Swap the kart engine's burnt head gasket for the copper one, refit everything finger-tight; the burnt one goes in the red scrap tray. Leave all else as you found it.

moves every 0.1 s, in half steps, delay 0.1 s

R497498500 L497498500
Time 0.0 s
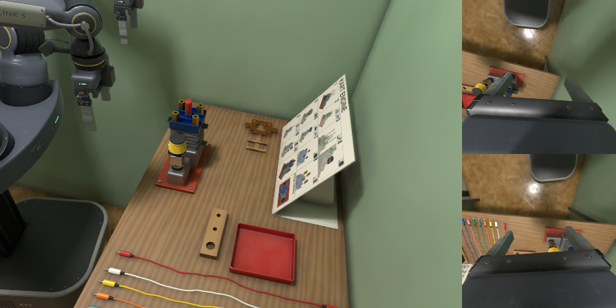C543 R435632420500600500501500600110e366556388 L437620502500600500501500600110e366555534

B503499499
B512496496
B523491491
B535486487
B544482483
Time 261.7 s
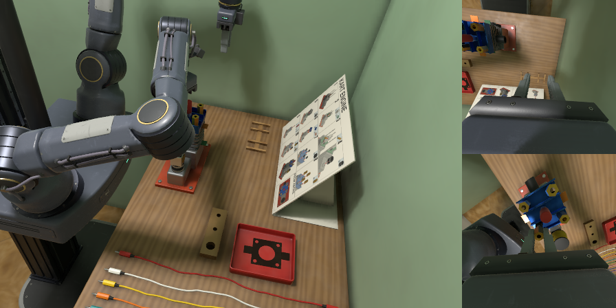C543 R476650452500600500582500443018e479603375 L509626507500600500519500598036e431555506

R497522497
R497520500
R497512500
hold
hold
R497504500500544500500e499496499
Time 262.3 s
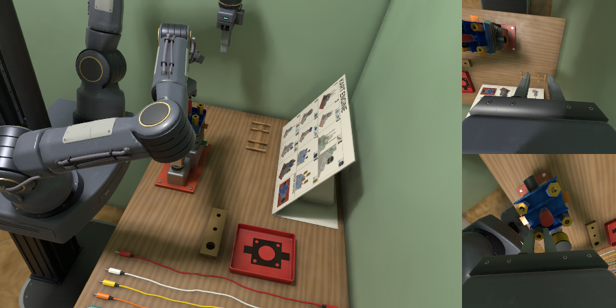C543 R476654452500600500582500443018e480604375 L509626507500600500519500598036e431555506

R497504500500586500500
R496504502501608499500e490476499
R496504502501612499500
R496504502500612500500
R497504503500612500500e486472500
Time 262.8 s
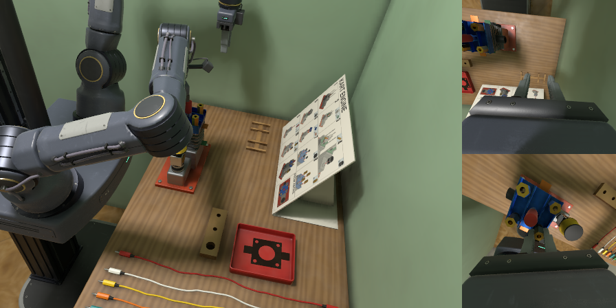C543 R476654452500600500528500404018e478600374 L509626507500600500519500598036e431555506

R497504503501610499500
R497504503501610499500e486472503
R499504504500610500500
R500504503500612500500
R500504503500610500500e480472506
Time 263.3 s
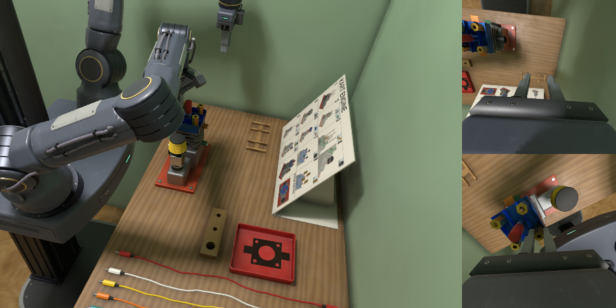C543 R476654452500600500435500424018e474591375 L509626507500600500519500598036e431555506

R500504503500610500500
R500504503500614500500e482472508
R501504501500610500500
R501504501500612500500
R501504501500612500500e476474511
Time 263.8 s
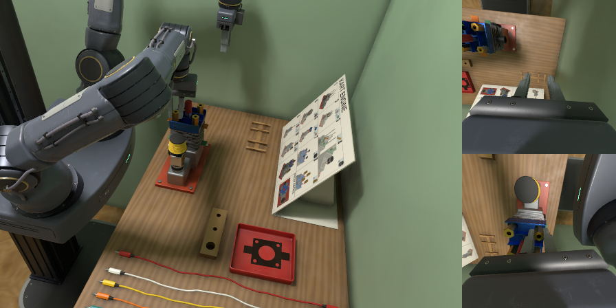C543 R476654452500600500401500511018e468583376 L509626507500600500519500598036e431555506

R503504500500612500500
R503504500500610500500
R501504499499612499500e476474513
R501504499499610499500
R501504499500612500500
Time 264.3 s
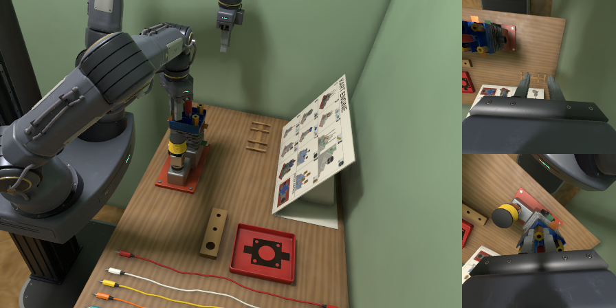C543 R477654452500600500454500589018e461575378 L509626507500600500519500598036e431556506

R501504499500614500500e475474515
R500504497500614500500
R500504497500610500500
R500504497500612500500e474480516
R498504496500614500500
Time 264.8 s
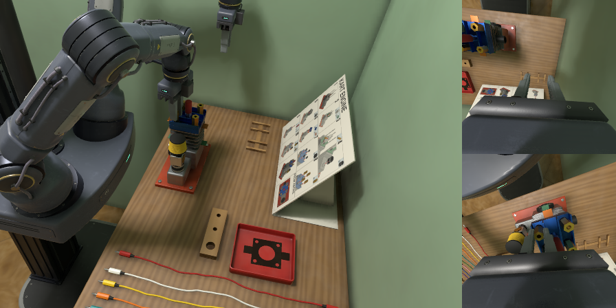C543 R477655452500600500549500587018e454569382 L509626507500600500519500598036e431555506

R497504497499612499500
R497504497499606499500e477484519
R497504497500568500500
R499504499500528500500
hold
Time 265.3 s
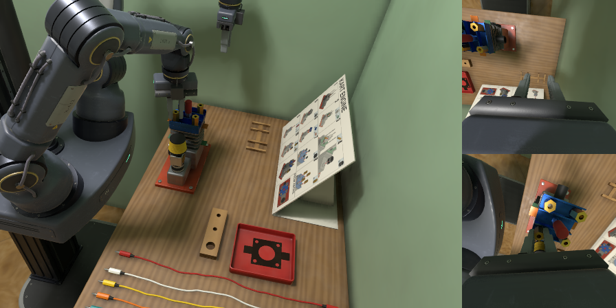C543 R476655452500600500598500519018e448564386 L509626507500600500519500598036e431555506

hold
R499504499500500500515
R499504499500500500509
hold
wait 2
R497500497
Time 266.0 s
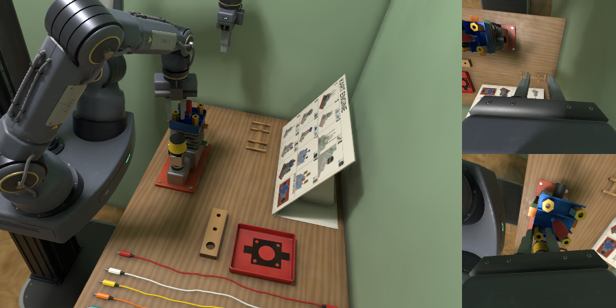C543 R477655452500600500599500516027e448565386 L509626507500600500519500598036e431555506

R497498497500492500500
R497498497500456500500
R497498500500414500500
R499498499500394500500
R499498499501388499500e529522481
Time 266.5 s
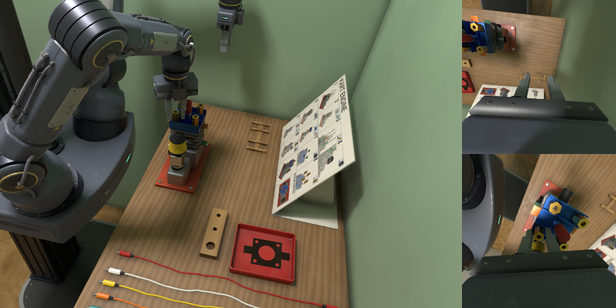C543 R477655452500600500589500545027e450566385 L509626507500600500519500598036e431555506

R499500499501388499500
R496500499500388500500
R497498500500388500500e531526485
R497498500500388500500
R499498499500388500500
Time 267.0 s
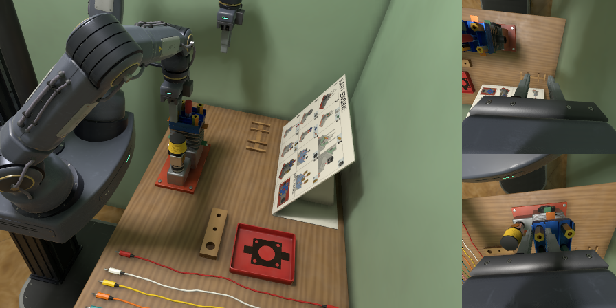C543 R476655452500600500510500600027e457571380 L509626507500600500519500598036e431555506

R497498497500388500500e529530486
R497500497500386500500
R499500499500388500500
R497498500499390499500e528532491
R497498500500388500500
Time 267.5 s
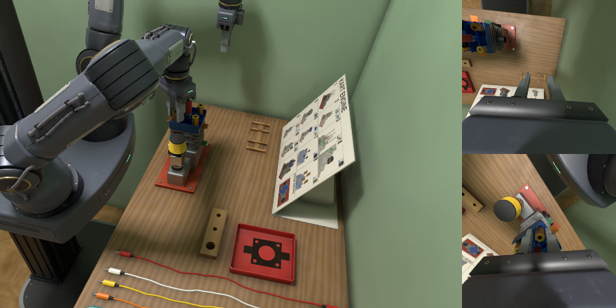C543 R477655452500600500421500561027e464578377 L509626507500600500519500598036e431555506

R497500500500388500500
R499500499500388500500e524534492
R497498497500388500500
R497498497500388500500e525536494
R497498500501388499500
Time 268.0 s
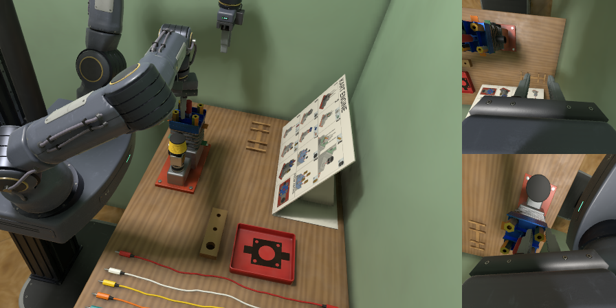C543 R477655452500600500406500466027e471587375 L509626507500600500519500598036e431556506

R497500500501388499500
R497500500500388500500e520536499
R499500499500388500500
R499498499500386500500e518536501
R497498497499388499500
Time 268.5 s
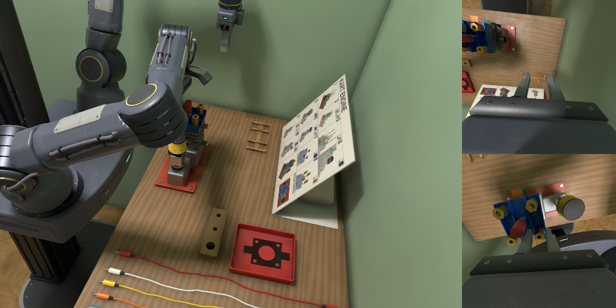C543 R477655452500600500478500402027e476596374 L509626507500600500519500598036e431555506

R497500500500388500500e514532502
R497498500500394500500
R499498499500434500500e508522500
R497498497501474499500
hold
